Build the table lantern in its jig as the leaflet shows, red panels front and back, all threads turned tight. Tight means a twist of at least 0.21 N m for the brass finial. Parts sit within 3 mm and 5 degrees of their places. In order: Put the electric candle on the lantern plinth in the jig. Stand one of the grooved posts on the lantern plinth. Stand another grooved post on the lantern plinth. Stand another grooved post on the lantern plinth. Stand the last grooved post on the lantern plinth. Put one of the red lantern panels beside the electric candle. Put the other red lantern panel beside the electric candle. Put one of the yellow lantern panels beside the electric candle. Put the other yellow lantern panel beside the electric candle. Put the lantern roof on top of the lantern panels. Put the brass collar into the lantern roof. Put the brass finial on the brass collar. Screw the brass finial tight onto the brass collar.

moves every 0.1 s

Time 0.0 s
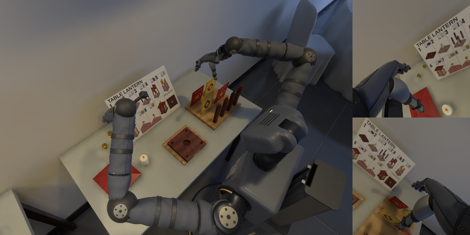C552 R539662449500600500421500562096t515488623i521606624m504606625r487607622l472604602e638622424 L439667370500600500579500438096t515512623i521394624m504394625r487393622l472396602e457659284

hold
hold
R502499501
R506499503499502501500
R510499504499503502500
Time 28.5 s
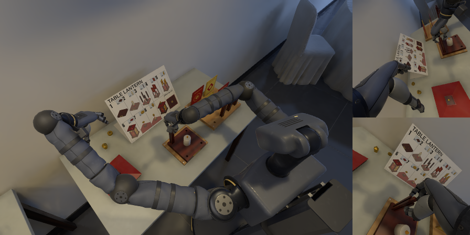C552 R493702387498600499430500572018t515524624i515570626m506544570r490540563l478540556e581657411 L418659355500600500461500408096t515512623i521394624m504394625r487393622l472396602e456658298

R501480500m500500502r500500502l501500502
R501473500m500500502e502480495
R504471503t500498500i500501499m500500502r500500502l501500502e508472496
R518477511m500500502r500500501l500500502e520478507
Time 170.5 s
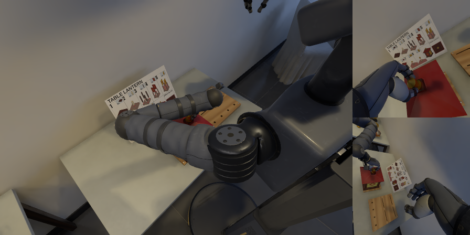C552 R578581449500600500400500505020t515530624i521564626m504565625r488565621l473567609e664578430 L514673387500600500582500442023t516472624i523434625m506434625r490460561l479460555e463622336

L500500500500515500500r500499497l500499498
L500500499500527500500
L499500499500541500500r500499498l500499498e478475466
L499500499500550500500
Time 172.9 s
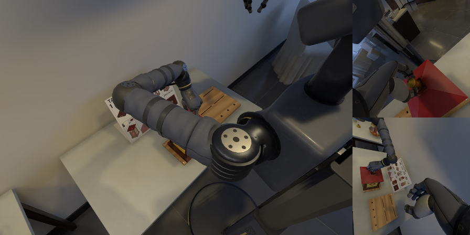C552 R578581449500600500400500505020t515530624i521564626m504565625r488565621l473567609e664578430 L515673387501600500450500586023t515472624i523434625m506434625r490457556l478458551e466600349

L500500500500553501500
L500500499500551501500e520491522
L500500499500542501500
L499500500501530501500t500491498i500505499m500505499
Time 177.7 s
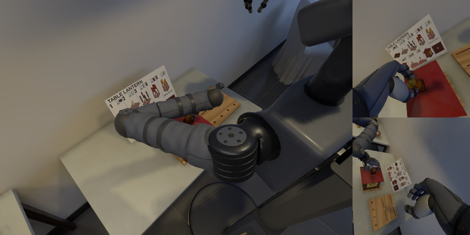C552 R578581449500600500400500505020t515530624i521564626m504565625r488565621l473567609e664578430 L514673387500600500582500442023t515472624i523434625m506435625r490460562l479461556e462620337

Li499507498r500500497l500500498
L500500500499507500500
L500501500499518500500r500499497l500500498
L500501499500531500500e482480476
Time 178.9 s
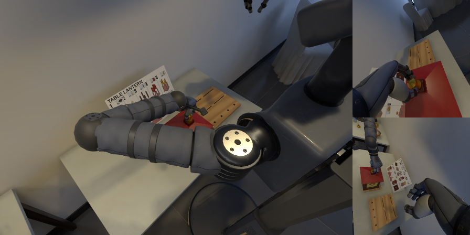C552 R578581448500600500400500505020t515530624i521564626m504565625r488565621l473567609e663578430 L514673387499600500455499411023t516473624i523434625m507435625r490457556l478459551e450594314

L499501500500523499500e505470515
L499501500500523500500e506478516
L499501501500524501500e502499508
L500501500500526500500
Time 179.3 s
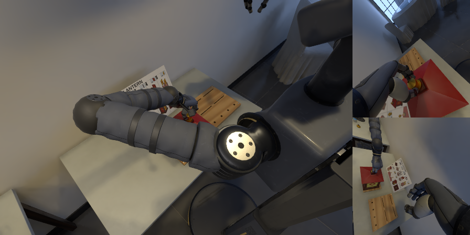C552 R578581449500600500400500505020t515530624i521564626m504565625r488565621l473567609e663579430 L514673387499600500424499435023t516473624i523434625m507435625r490457556l478459551e451586319

L500501499499527500500
L499501499500528500500t499486497i500506499
L500501500500535500500
L500501500499545500500e508515527
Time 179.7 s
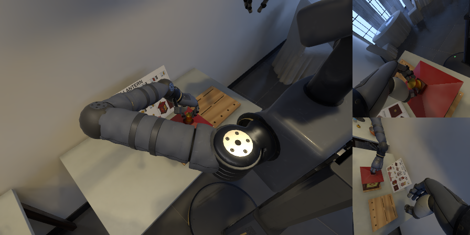C552 R578581448500600500400500505020t515530624i521564626m504565625r488565621l473567609e663578430 L514673387499600501403500475023t515473624i524434625m507435625r490457556l478459551e452595322

L501501500499552500500
L501501500500554500500e518508543
Re501498499 L500501500500554500500
L499501500499554501500
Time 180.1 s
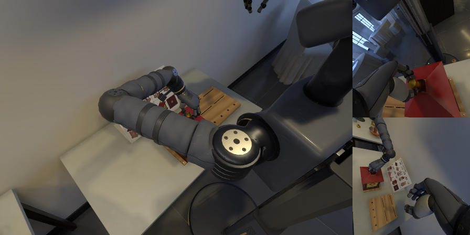C552 R578581449500600500400500505020t515530624i521564626m504565625r488565621l473567609e663578430 L514673387501600501414500550023t515473624i524435625m507435626r490457556l478459551e459598338

L500501499499554501500
L500501499500554501500e526499536
L500501500500554501500
L499501500500554501500e523493526
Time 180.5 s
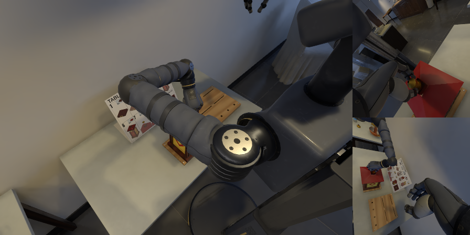C552 R578581448500600500400500505020t515530624i521564626m504565625r488565621l473567609e664578430 L515673387501600501467500594023t515473624i524435625m507435626r490457556l478459551e469598353

L500501500500547501500
L500501500500536501500t500487496m499507497
L499501499500523501500t500494499i499503500m500503499
Lt500501500i500499500m501500500
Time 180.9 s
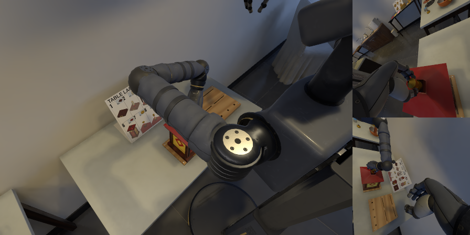C552 R578581448500600500400500505020t515530624i521564626m504565625r488565621l473567609e664578430 L515673387501600500531500595023t515473624i524434626m506435625r490457556l478459551e475596359

Lt500502500i500498500m500498500
Lt499502500i500497500m500497500
L500501500t500503500i500496500m500496500
Lt500505500i500495500m500493500r500502502l500501502
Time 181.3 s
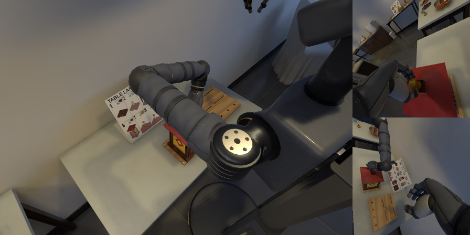C552 R578581449500600500400500505020t515530624i521564626m504565625r488565621l473567609e664578430 L514674387501600500532500595030t515476625i524431626m507432626r490457556l478459551e475596359

L500500500501493501500t500503500m500495500r500501504l500501503e499497500
L500500500500482500500r500503505l501502506
L499500500500469500500r500501506l501500504
L499500500500456500500l500500502e483508482
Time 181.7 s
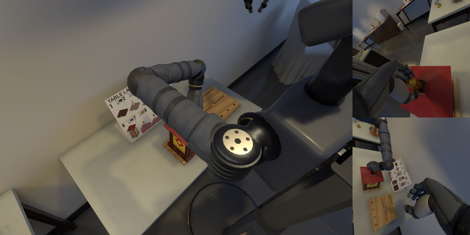C552 R578581449500600500400500505020t515530624i521564626m504565625r488565621l473567609e664578430 L515674387500600500506500600037t515479625i524427626m507427626r490460562l478460556e473597357

L499500500500449500500r500499503l500500502e480505478
L499500500501447500500r500500502
L499500499501447500500r500500502e475504467
L500499499500447499500l500500502
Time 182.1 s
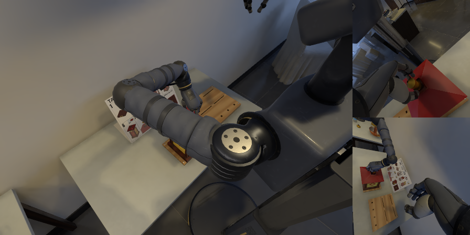C552 R578581449500600500400500505020t515530624i521564626m504565625r488565621l473567609e664578430 L514674387499600500442499581037t515479625i524427626m507427626r490459565l478460558e463599346

L500499499500446499500e476500459
L500500499501446499500
L500500499501447500500e481491458
L500500499501447500500l501501500
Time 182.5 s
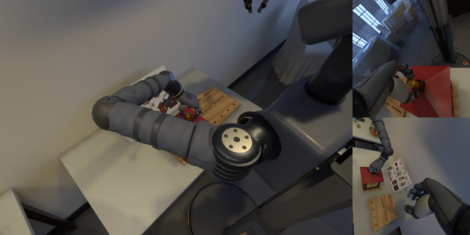C552 R578581448500600500400500505020t515530624i521564626m504565625r488565621l473567609e664578430 L514674387499600500400499504037t515479625i524427626m507427626r490459566l478460559e454597328

L501499500501454500500
L501498500501465499500e495479482
L501499500501472500500
L500500500501474500500e502472499
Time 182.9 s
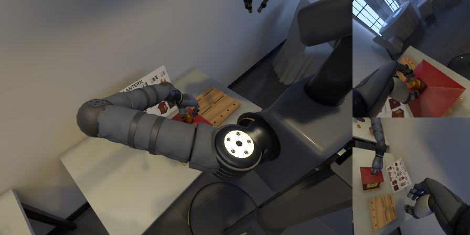C552 R578581448500600500400500505020t515530624i521564626m504565625r488565621l473567609e664578430 L514674387499600500414499449037t515479625i524427626m507427626r490459566l479461559e451589320

L501500499500475500500e502478500
L501499499500477500500e500496496
L502500499500478499500e495518487
L500500499500478500500e494531483
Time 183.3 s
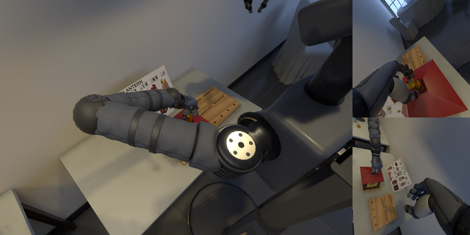C552 R578581449500600500400500505020t515530624i521564626m504565625r488565621l473567609e664578430 L515674387499600500434500425037t515479625i524427626m507427626r490459566l479461559e451587317

L498500500500478500500
L499500500500472500500
L500500500500463501500
L501500501500456501500
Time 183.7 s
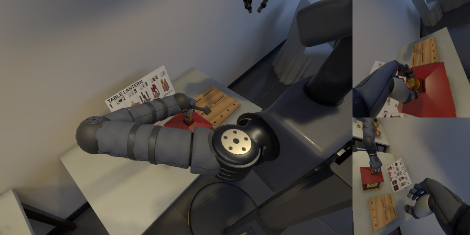C552 R578581448500600500400500505020t515530624i521564626m504565625r488565621l473567609e664578430 L514674386499600499475499403037t515479625i524427626m507427626r490459566l479461559e450600313

L501500501501451500500e509528526
L500500501501447500500
L500500501500446501500e520527548
L501500500499450501500t500494500i499506500m500506500
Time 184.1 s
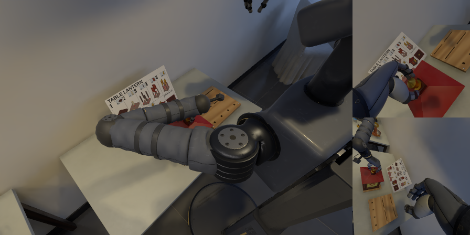C552 R578581448500600500400500505020t515530624i521564626m504565625r488565621l473567609e664578430 L514674387501600500550500413037t515479625i524427626m507427626r490459566l479461559e456613327

L501500500499460501500
L501501499499472501500t500495500i500506500m500506500
L501501499499486501500t500500499i500506500m500506500e509506514
Lt500501500i500506500m500506500
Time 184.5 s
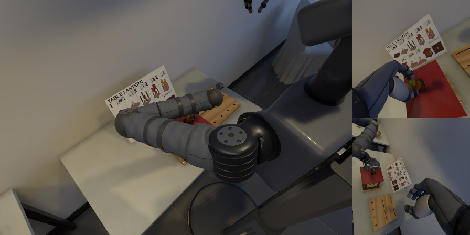C552 R578581449500600500400500505020t515530624i521564626m504565625r488565621l473567609e664578430 L514673387500600500582500443026t515475624i524434626m507434626r490459566l479461559e463620338

Lt500495499i500502499m499502499
Lt501487498i499502499m499502498r500500498l500499498
Lt502482496i499504498m500504497r500500497l501500497
Lt502485496i499507498m500506497l501500497
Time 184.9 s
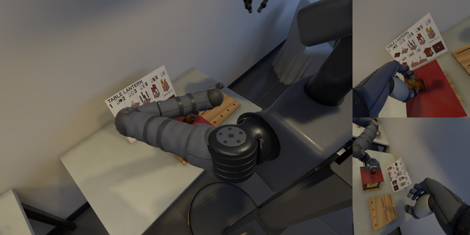C552 R578581449500600500400500505020t515530624i521564626m504565625r488565621l473567609e664578430 L514674387500600499582500443023t515473624i524435626m506434625r490459564l479461558e463620338

Lt501486496i499509497m500508497r500500497l501500497
Lr499500497
Ll500500498
Lr500500497l500500498
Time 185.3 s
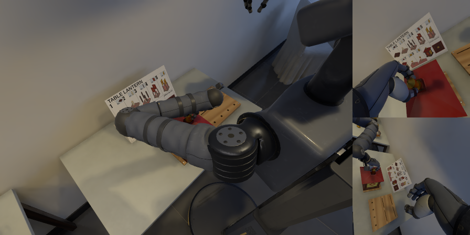C552 R578581449500600500400500505020t515530624i521564626m504565625r488565621l473567609e664578430 L514674387500600499582500443022t515473624i524435625m506435625r490460561l479461555e463620338

L500499500500503500500
L500499500501513500500r500499497l500499498
L500499499501526500500
L499499499500540500500e478477466
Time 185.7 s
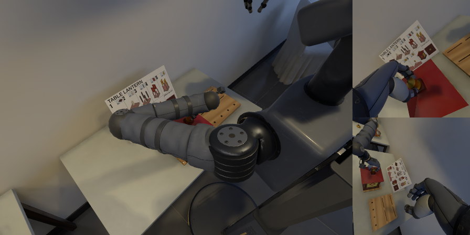C552 R578581449500600500400500505020t515530624i521564626m504565625r488565621l473567609e664578430 L515674387500600500563500422022t515473624i524435625m506435625r490459557l479460552e459617334

L499500499500549500500r500499499l500499499
L499500498500553499500e479470453
L500499498500553499500
L500499500500549499500r499499499l500499499
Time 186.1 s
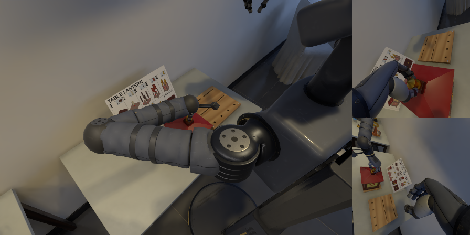C552 R578581448500600500400500505020t515530624i521564626m504565625r488565621l473567609e664578430 L514674386499600499491499400022t515472624i524435625m506435625r490458557l478459551e451605316

L500500500500545499500e495469487
L500499500501537499500
L500499501501528499500e502470508
L500499500500523499500e504467514
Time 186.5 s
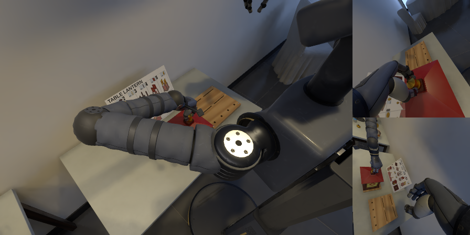C552 R578581449500600500400500505020t515530624i521564626m504565625r488565621l473567609e664578430 L514674387500600499443499418022t515472624i524436625m506435625r490458556l478458550e450592315

L500499500500522499500
L499499501501521500500
L499499501501523500500e500504503
L500499500500526500500
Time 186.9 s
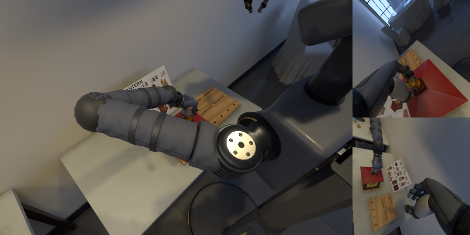C552 R578581449500600500400500505020t515530624i521564626m504565625r488565621l473567609e664578430 L514674387499600500419499441022t515472624i524435625m506435625r490458556l478458550e452585320

L500499499500527499500
L500499499500528499500
L500499499500536500500
L501499500500547500500e509516528
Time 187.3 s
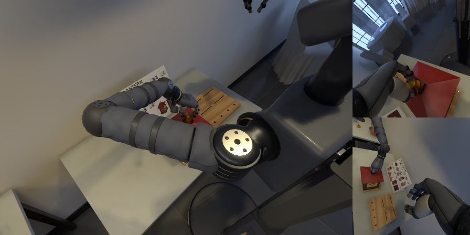C552 R578581448500600500400500505020t515530624i521564626m504565625r488565621l473567609e664578430 L514674387499600500402499478022t515472624i524435625m506435625r490458556l478458550e452595323

L501500501500552500500
L501500501500554500500e519507543
L501499500500554500500
L500499500500554500500e525499543
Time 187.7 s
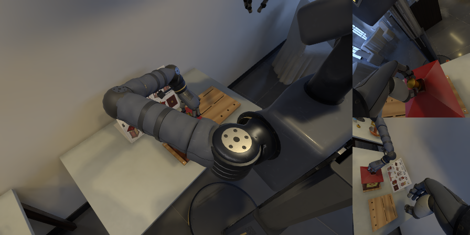C552 R578581449500600500400500505020t515530624i521564626m504565625r488565621l473567609e664578430 L514674387500600500422500562022t515472624i524435625m506435625r490458556l478458550e459599340

L500499500500554500500
L500499500500554501500e526495535
L500500500500554501500
L500499500500553502500e523490527
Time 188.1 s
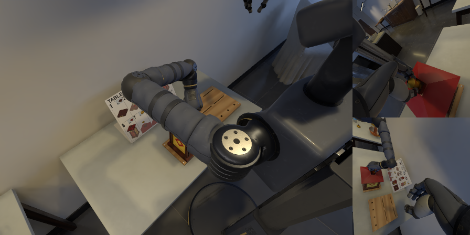C552 R578581449500600500400500505020t515530624i521564626m504565625r488565621l473567609e663578430 L514674387501600500491500600022t515472624i524435625m506435625r490458556l478458550e470598354

L500499499500544502500
L499499499500533501500t499488497i499507498m500506498
L499499500500520501500t500495499i499503499m500502499
L499500500t500501500i500499500m500499500
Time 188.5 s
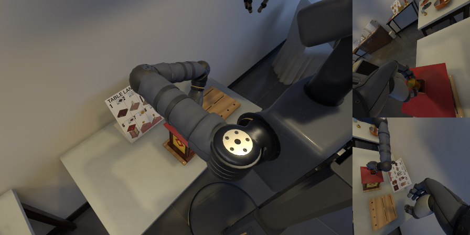C552 R578581449500600500400500505020t515530624i521564626m504565625r488565621l473567609e663578430 L514674387500600500533500595023t515473624i524435625m506434625r490458556l478458550e476595360

Lt500502500i500498500m500498500
L500500499500500500500t500503500i500497500m500497500
Lt500503500i500496500m500496500
L500500500500499500500t500505500i500495500m500495500r500500503l500501503
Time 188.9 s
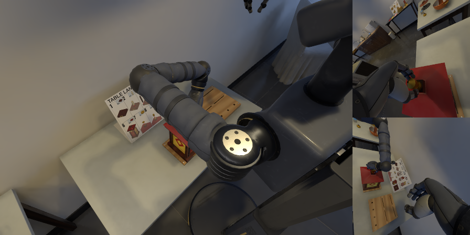C552 R578581449500600500400500505020t515530624i521564626m504565625r488565621l473567609e663578430 L514674387500600500533500594031t515477624i524431625m506430625r490458556l478458551e476595360

L500500500500491500500i500496500r500501504
L500500500500479500500t500502500r500502507l501502506e494501495
L499500500500465500500l501501503
L499500500500454500500r500500503l501502503
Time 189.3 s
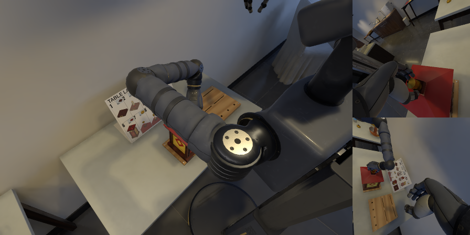C552 R578581449500600500400500505020t515530624i521564626m504565625r488565621l473567609e664578430 L514674387500600500494500600037t515480624i524427625m506428625r490460563l478460556e473596358

L499500499500448500500r500500502l501501503e478506476
L499500499500447500500r500500502
L500499499501447499500r500500502e474502465
L500499499501447499500l500500501
